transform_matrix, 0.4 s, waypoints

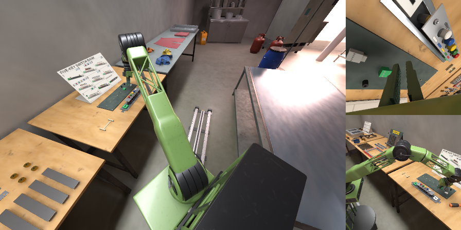R 974 -181 53, -29 38 -88, -94 6 34, 13. Base. Camera -1 141 676, 50 -46 -74, -68 -74 0
matrix: -0.179 -0.940 -0.290 0.974 -0.922 0.058 0.382 -0.181 -0.342 0.336 -0.878 0.053; gripper: 0.013
base: 0.000 0.000 0.000

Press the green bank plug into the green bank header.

matrix: 0.254 -0.880 -0.401 1.008 -0.718 -0.449 0.531 -0.160 -0.648 0.153 -0.746 0.045
